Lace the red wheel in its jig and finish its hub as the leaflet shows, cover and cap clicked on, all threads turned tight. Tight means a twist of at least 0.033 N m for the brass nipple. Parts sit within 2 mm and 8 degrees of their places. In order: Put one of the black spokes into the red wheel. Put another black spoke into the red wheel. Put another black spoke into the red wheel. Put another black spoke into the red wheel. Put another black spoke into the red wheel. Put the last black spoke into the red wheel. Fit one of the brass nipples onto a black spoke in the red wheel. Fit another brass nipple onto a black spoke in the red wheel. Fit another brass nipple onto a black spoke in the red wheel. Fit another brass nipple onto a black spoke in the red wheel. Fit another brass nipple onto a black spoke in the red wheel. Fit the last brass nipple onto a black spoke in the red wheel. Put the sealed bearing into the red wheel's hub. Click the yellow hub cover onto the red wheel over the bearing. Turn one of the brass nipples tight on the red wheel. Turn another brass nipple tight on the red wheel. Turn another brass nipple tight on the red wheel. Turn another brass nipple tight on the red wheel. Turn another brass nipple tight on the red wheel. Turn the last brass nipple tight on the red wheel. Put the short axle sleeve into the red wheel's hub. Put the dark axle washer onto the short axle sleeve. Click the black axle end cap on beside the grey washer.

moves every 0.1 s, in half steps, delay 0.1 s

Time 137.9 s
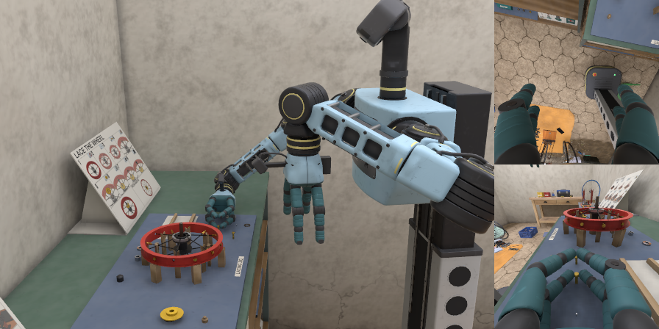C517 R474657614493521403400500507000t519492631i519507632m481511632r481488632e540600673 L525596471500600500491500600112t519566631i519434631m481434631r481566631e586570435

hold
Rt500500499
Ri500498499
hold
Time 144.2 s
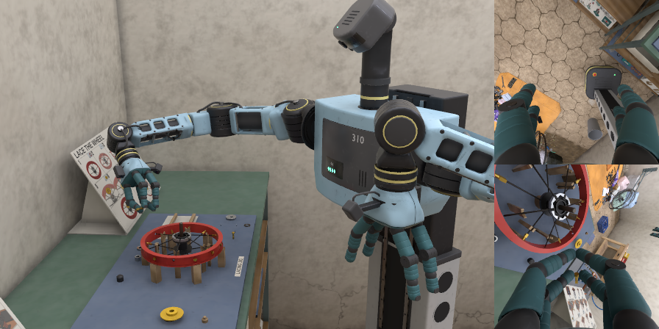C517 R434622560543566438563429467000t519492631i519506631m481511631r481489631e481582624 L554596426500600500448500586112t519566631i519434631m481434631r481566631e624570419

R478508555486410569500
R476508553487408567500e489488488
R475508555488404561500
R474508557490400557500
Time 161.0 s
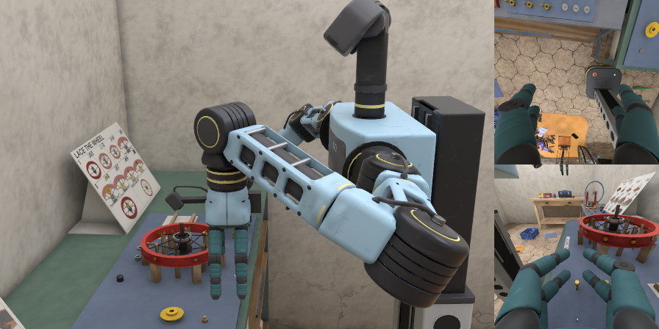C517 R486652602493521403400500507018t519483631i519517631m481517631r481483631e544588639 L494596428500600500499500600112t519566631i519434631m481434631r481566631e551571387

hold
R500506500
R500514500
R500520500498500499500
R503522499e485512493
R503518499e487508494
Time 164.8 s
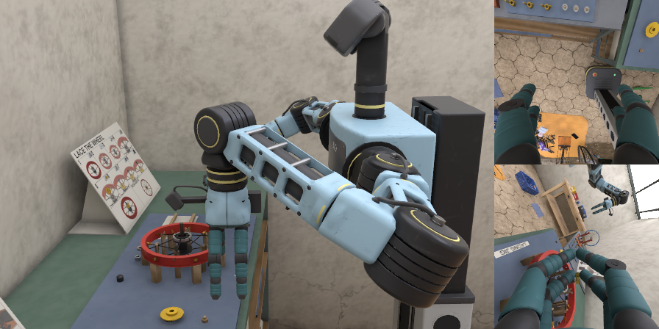C517 R477623582505509401471405490000t519492631i519506631m481512632r481490632e545582640 L494596428500600500499500600112t519566631i519434631m481434631r481566631e551571387

R475498442481456611500e422540466
R475498442479452609500e416538457
R477498443477450608500
R475498445474448606500
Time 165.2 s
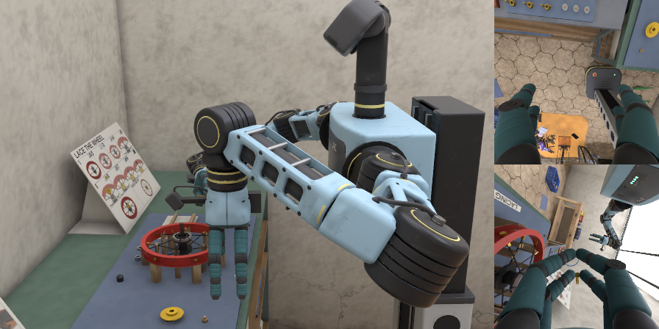C517 R473623572527508404537407502000t519492631i519506631m481512632r481490632e531590635 L494596428500600500499500600112t519566631i519434631m481434631r481566631e551571387

R475498445471446604500
R475496445467442602500
R478496444467440599500
R478496444468436598500
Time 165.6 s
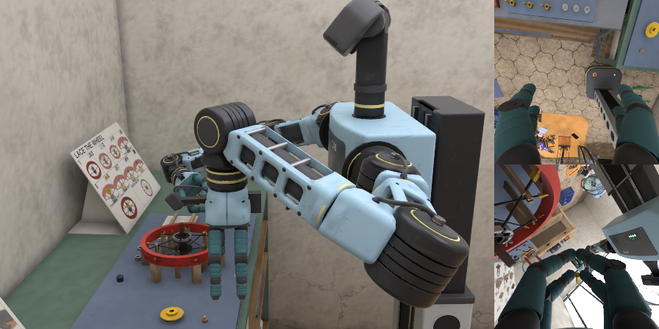C517 R468623562553518417579455541000t519492631i519506631m481512632r481490632e513596621 L494596428500600500499500600112t519566631i519434631m481434631r481566631e551571387

R480496445467434595500
R480496445466430592500
R480494445467426588500e433464418
R480494445469420584500e437446419
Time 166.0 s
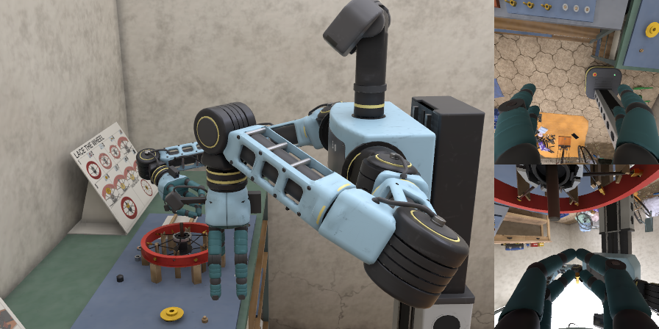C517 R465623553568537437565509576000t519492631i519506631m481512632r481490632e501594607 L494596428500600500499500600112t519566631i519434631m481434631r481566631e551571387

R479494447470416583500e447438422
R482494446471412581500e455434428
R482494446474408576500e464430428
R482494446479404572500e470432427
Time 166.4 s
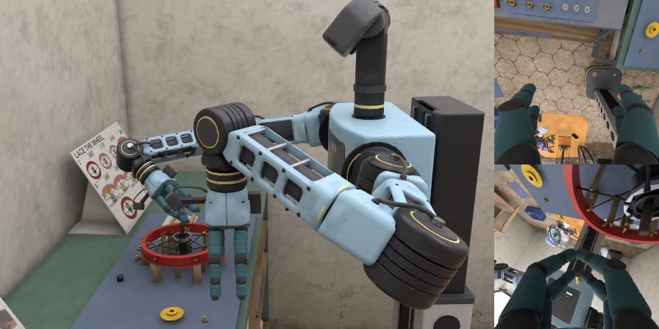C517 R461623545571559461516540590000t519492631i519506631m481512632r481490632e494586597 L494596428500600500499500600112t519566631i519434631m481434631r481566631e551571387

R482494446487402567500e476432429
R483494445493398564500e484438431
R484494443499394558500e491446431
R484496443507392554500e496442427
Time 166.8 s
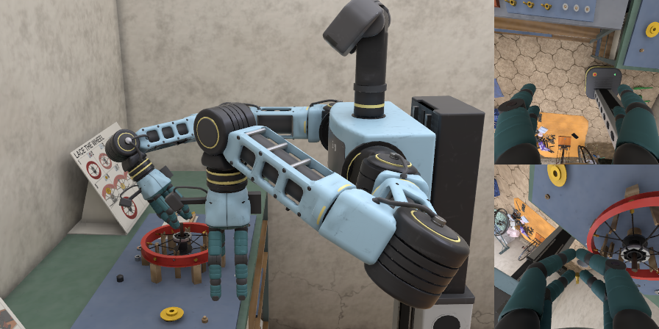C517 R457623536555583495448539576000t519492631i519506631m481512632r481490632e490575585 L494596428500600500499500600112t519566631i519434631m481434631r481566631e551571387

R485500444515392547500e498446419
R486512447522396544500
R488542455522412540500
R492576464518432532500
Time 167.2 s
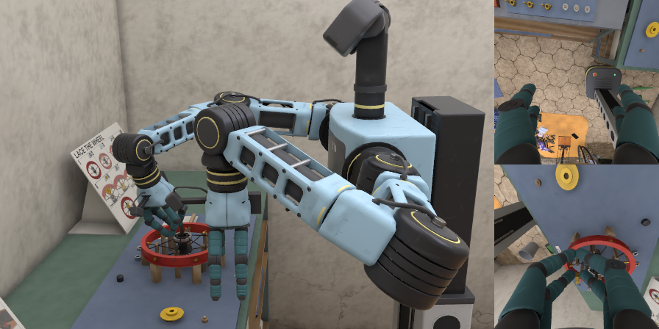C517 R453624527522593529405513529000t519492631i519506631m481512632r481490632e489566573 L494596428500600500499500600112t519566631i519434631m481434631r481566631e551571387

R497602479509458520500
R501610491503480511500
R504602500
R505586508
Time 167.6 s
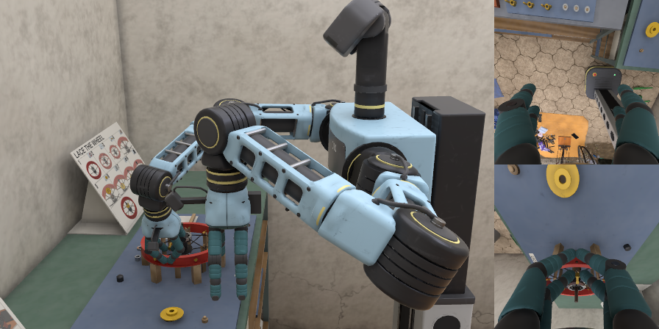C517 R452643524503592538400501505000t519492631i519506631m481512632r481490632e489572566 L494596428500600500499500600112t519566631i519434631m481434631r481566631e551571387

R504562512
R505540515
R504520512
hold
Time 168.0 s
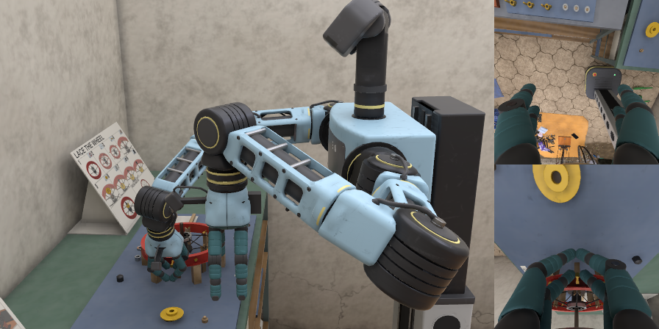C517 R452651525502592538400500506000t519492631i519506631m481512632r481490632e489576566 L494596428500600500499500600112t519566631i519434631m481434631r481566631e551571387

hold
hold
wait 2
R502498504
R501498506
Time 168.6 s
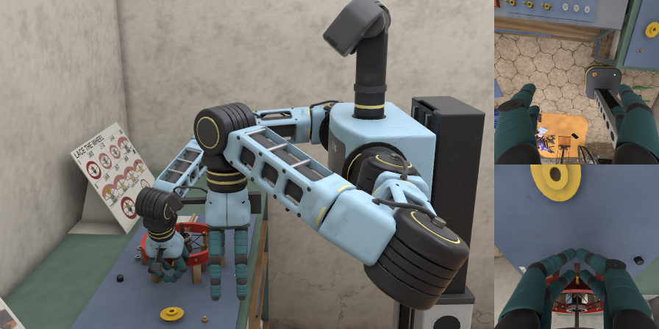C517 R452652526502593538400500506000t519492631i519506631m481512632r481490632e489576567 L494596428500600500499500600112t519566631i519434631m481434631r481566631e551571387

hold
hold
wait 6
R503500502503500499500
R502502504507502500500
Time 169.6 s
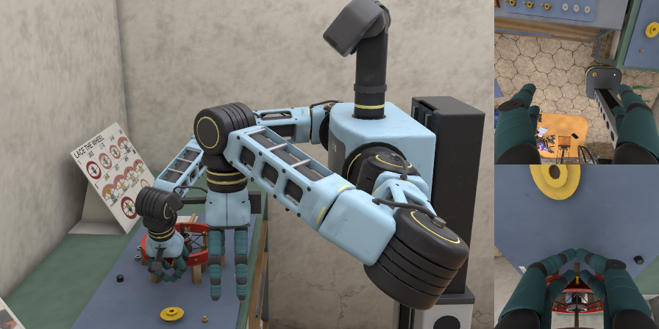C517 R452652526502592538400500506000t519492631i519506631m481512632r481490632e489576567 L494596428500600500499500600112t519566631i519434631m481434631r481566631e551571387

R504502505
R503500507
R502498508
R501498510
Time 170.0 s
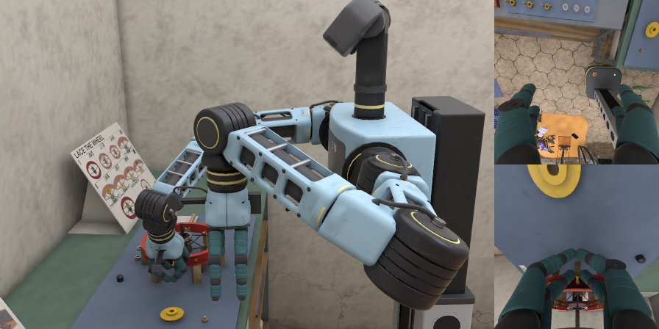C517 R452652527503591541400500507000t519492631i519506631m481512632r481490632e489577566 L494596428500600500499500600112t519566631i519434631m481434631r481566631e551571387

R502498508
R503498507
hold
hold
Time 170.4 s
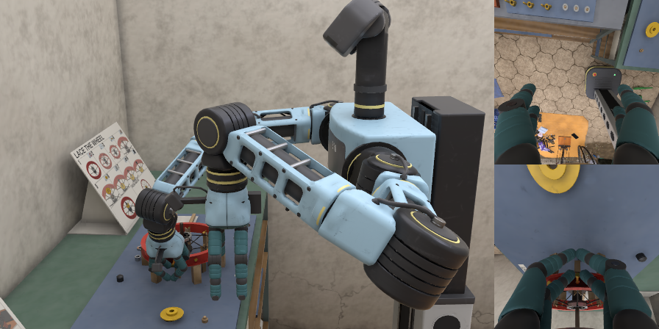C517 R452652528503591541400500507000t519492631i519506631m481512632r481490632e489576567 L494596428500600500499500600112t519566631i519434631m481434631r481566631e551571387

hold
R502496508497500501500
R503494514496500500500
R504494517
R502496515497500501500
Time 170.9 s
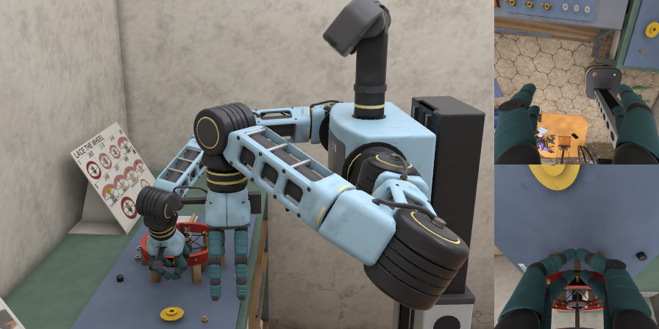C517 R452651529503592539400500507000t519492631i519506631m481512632r481490632e489576569 L494596428500600500499500600112t519566631i519434631m481434631r481566631e551571387

R503498511
R502498508
R503498507t500499500i500501500m500497499r500502499
Rt500496500i500505500m500500499r500498499
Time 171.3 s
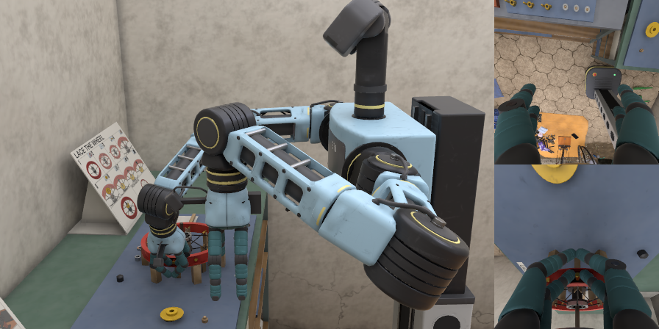C517 R452651530502592539400500507000t519492631i519506631m481512632r481490632e489575571 L494596428500600500499500600112t519566631i519434631m481434631r481566631e551571387

Rt500494500i500508500m500502499r500496499
Rm500502499r500495499
Rm500502500
Rm500502500r500496500
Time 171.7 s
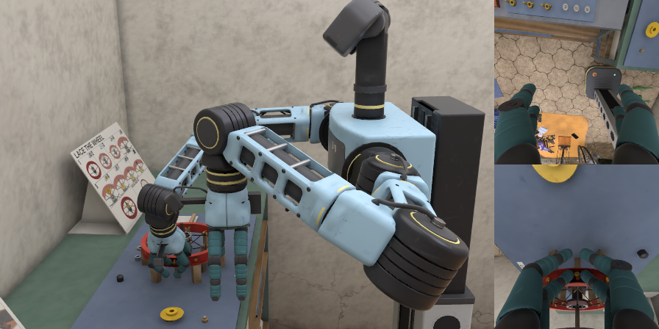C517 R453651530503592539400500507011t519486631i519514631m481513631r481486631e489575571 L494596428500600500499500600112t519566631i519434631m481434631r481566631e551571387

R501500498m500502500
R498504492
R500504486m500502500
R501504484m500500501r500501500
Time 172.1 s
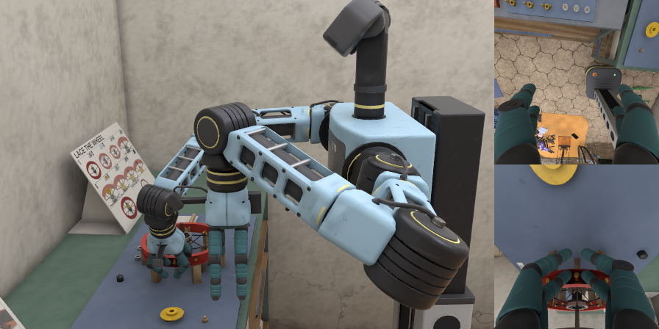C517 R452652529503592539400500507012t519486631i519514631m481515631r481484631e489576570 L494596428500600500499500600112t519566631i519434631m481434631r481566631e551571387

R501502487
Rm500499500
R501500498
hold
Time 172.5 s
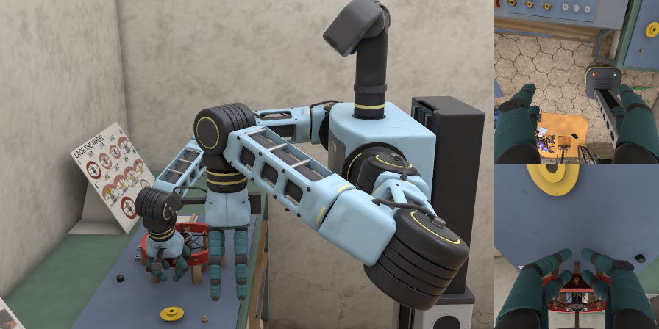C517 R452652527503592539400500507012t519486631i519514631m481515631r481485631e489576568 L494596428500600500499500600112t519566631i519434631m481434631r481566631e551571387

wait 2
Rt500504500i500496500m500496500r500504500
hold
Rt500504500i500496500m500496500r500504500
Rt500504500i500496500m500496500r500504500
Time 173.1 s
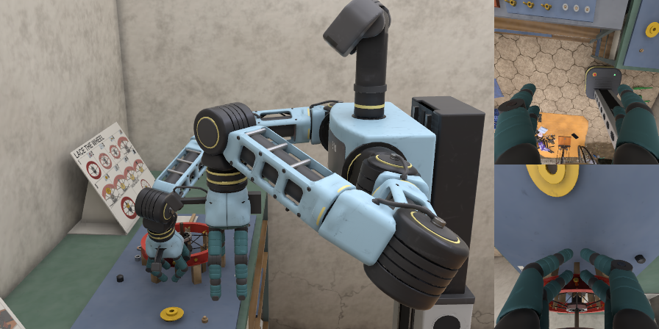C517 R452652527503592539400500507008t519489631i519512631m481512631r481487631e489576568 L494596428500600500499500600112t519566631i519434631m481434631r481566631e551571387

Rt500504500i500496500m500496500r500504500
Rt500504500i500496500m500496500r500504500
Rt500504500i500496500m500496500r500504500
R501500506t500501500i500498500m500498500
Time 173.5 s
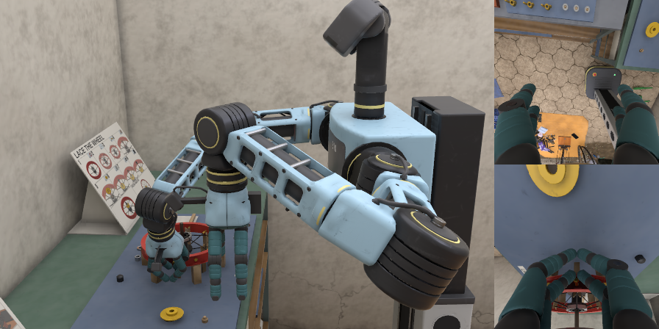C517 R452652527503592539400500507000t519493631i519508631m481508631r481492631e489576568 L494596428500600500499500600112t519566631i519434631m481434631r481566631e551571387

R502500508t500507497i500488495m500489495r500511495
R503500511t500504499i500494498m500494498r500505498
R503498514m500495498
R503496514t500503499i500495498
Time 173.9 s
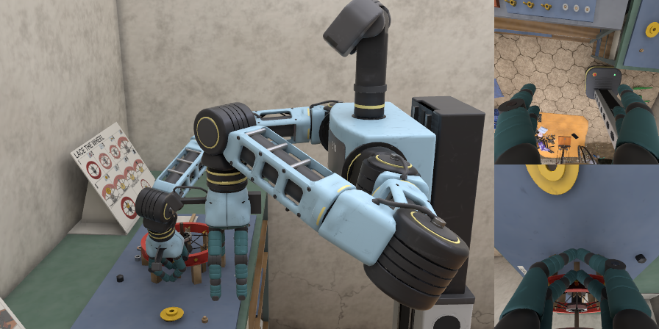C517 R452652528503592539400500507000t519494631i519507631m481506631r481494631e489576569 L494596428500600500499500600112t519566631i519434631m481434631r481566631e551571387

R503496511t500504498m500495498r500505498
R502498508t500503498
R503498507
hold
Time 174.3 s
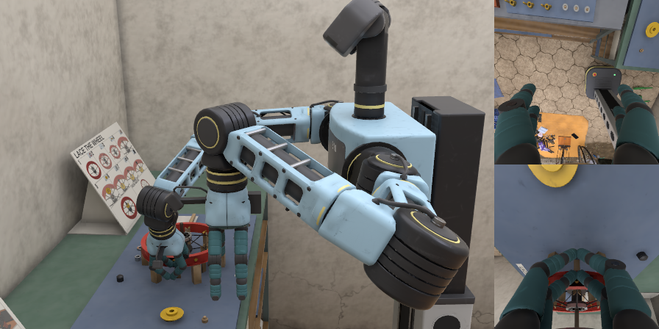C517 R452652529503592539400500507000t519495631i519507631m481506631r481494631e489576570 L494596428500600500499500600112t519566631i519434631m481434631r481566631e551571387

R502498504
R501498498r500504498
R500500493t500503499i500495498
R501500487t500500499i500499499m500499499r500501499
R502502485t500494500i500505499m500505500r500495500
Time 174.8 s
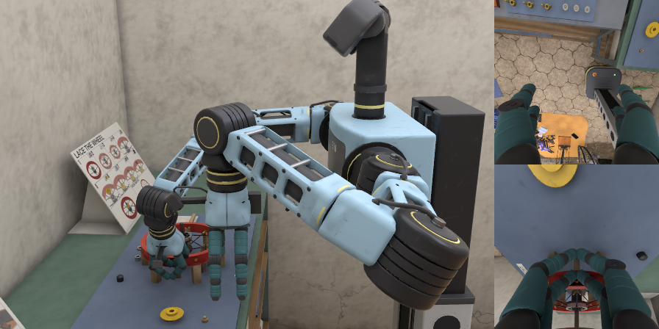C517 R452652529503592539400500507000t519494631i519507631m481506631r481493631e489576569 L494596428500600500499500600112t519566631i519434631m481434631r481566631e551571387

Rt500491500i500509500m500509500r500492500
R500500496t500492500
R503500499
Rt500498500i500502500
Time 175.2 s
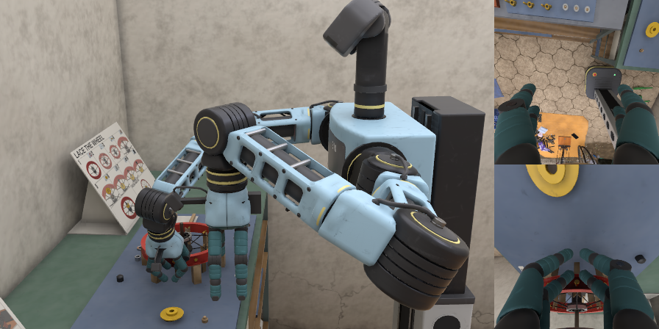C517 R452652527503592539400500507011t519486631i519513631m481513631r481487631e489576567 L494596428500600500499500600112t519566631i519434631m481434631r481566631e551571387

hold
hold
R501472498t500501500i500499500
R502442497
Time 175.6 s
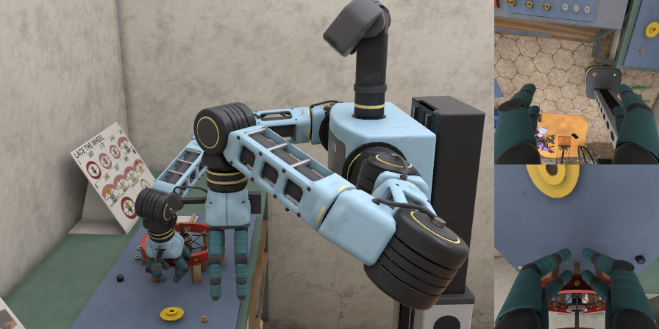C517 R452652527503592539400500507015t519485631i519515631m481515631r481485631e489577567 L494596428500600500499500600112t519566631i519434631m481434631r481566631e551571387

R501404498m500499500
R502380501498504499500t500498500i500502500m500502500r500498500
R503372514498528499500
R506382528497556498500
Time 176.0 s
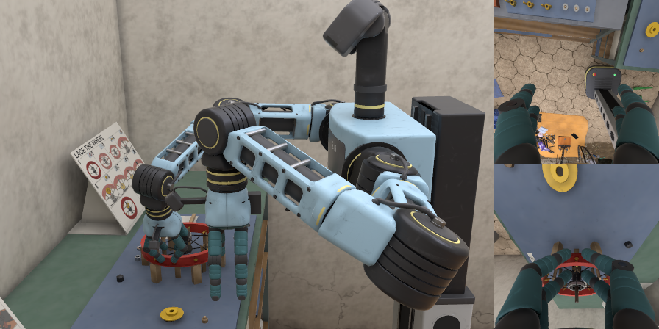C517 R452633526504593538401500511016t519484631i519516631m481516631r481484631e489567570 L494596428500600500499500600112t519566631i519434631m481434631r481566631e551571387

R510418541494584499500
R512456552494602499500
R514484558498614499500e505498557
R514496558501616498500
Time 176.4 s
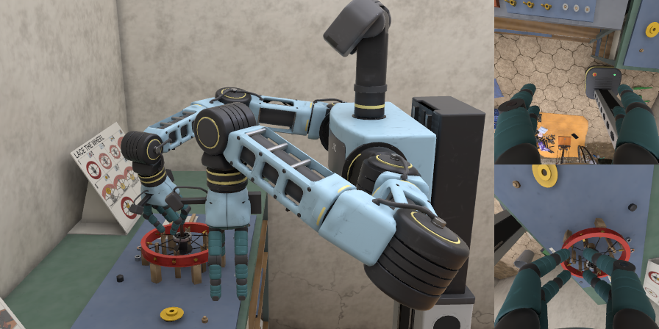C517 R454623532520594529416501554017t519483631i519517631m481517631r481483631e490564576 L494596428500600500499500600112t519566631i519434631m481434631r481566631e551571387

R515498556506618494500
R515498556508616491500
R516500557512616489500
R515500559515614483500
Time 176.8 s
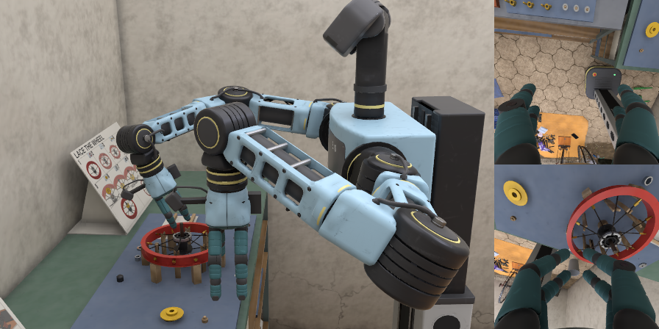C517 R456623543539592509479500598017t519483631i519517631m481517631r481483631e492565590 L494596428500600500499500600112t519566631i519434631m481434631r481566631e551571387

R516500557517614480500
R515500556520612475500e521506558
R515500556522612472500e522504556
R516500557524610468500
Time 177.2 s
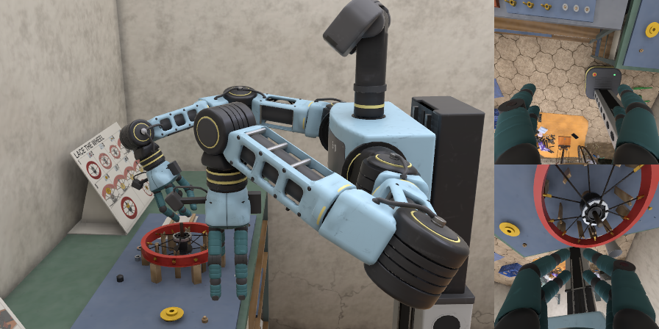C517 R459623551549587490537490592017t519483631i519517631m481517631r481483631e494566598 L494596428500600500499500600112t519566631i519434631m481434631r481566631e551571387

R516500557526608462500
R516500557526606458500
R516500557528604454500
R516502557528602451500
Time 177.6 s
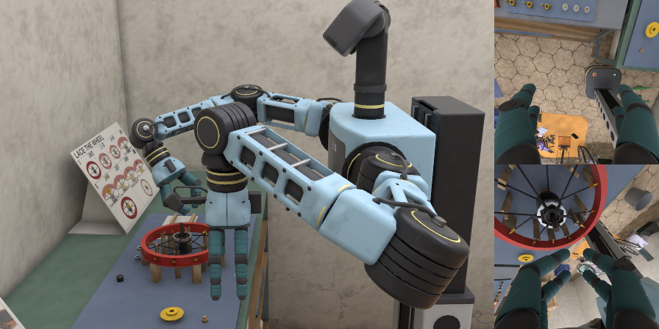C517 R461623560554578469580465549017t519483631i519517631m481517631r481483631e499567609 L494596428500600500499500600112t519566631i519434631m481434631r481566631e551571387

R517502555528600447500
R517502555529598442500e535506545
R517500555526596439500e541500544
R517500555526594436500
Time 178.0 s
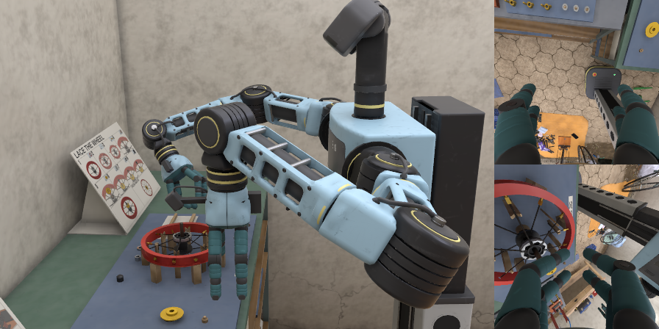C517 R464623569552568448576435491017t519483631i519517631m481517631r481483631e506569618 L494596428500600500499500600112t519566631i519434631m481434631r481566631e551571387

R518500554523590432500
R518500554521588428500
R518500554520586426500
R518500554518584422500
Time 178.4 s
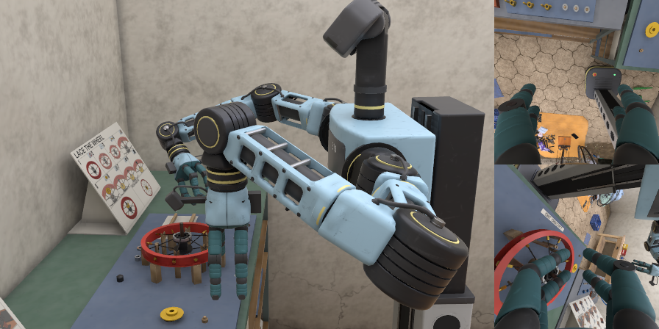C517 R467623578544556430528417451017t519483631i519517631m481517631r481483631e514570626 L494596428500600500499500600112t519566631i519434631m481434631r481566631e551571387

R518502554516582418500
R518502554512580416500
R518502554509578414500
R521500553505576412500e564522533 Le497498501
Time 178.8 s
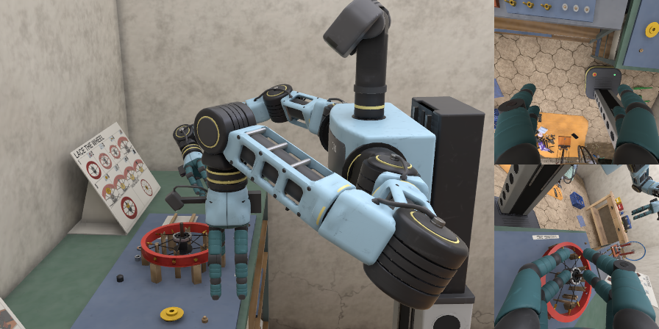C517 R469623587530545416461425447017t519483631i519517631m481517631r481483631e524572633 L494596428500600500499500600112t519566631i519434631m481434631r481566631e551571387

R521500553501574411500
R521502553498572409500
R519510552490568409500
R519522549484564412500
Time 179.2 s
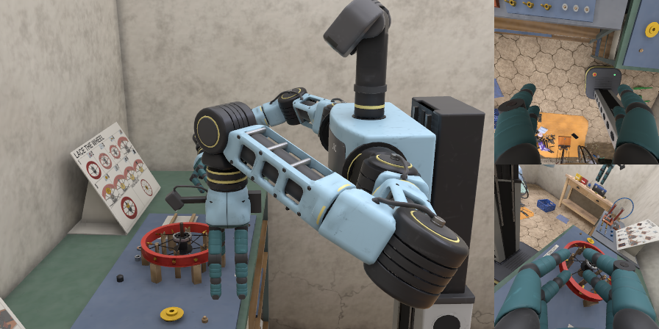C517 R472623596511534407411461476017t519483631i519517631m481517631r481483631e535575638 L494596428500600500499500600112t519566631i519434631m481434631r481566631e551571387

R515554540479550431500
R512584526480536452500
R508602514
R504604505495508490500e452542479
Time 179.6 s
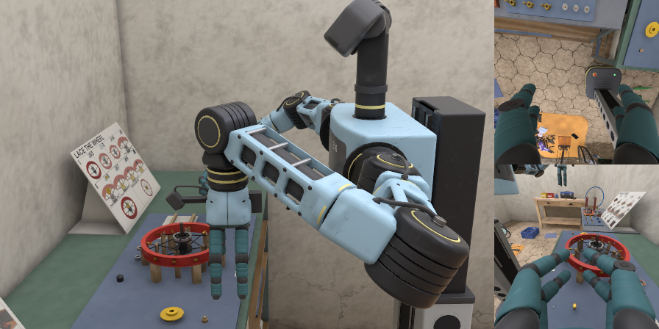C517 R474633602494522403400498505017t519483631i519517631m481517631r481483631e540578639 L494596428500600500499500600112t519566631i519434631m481434631r481566631e551571387

R503588499
R504568498
R503550499
R503540499
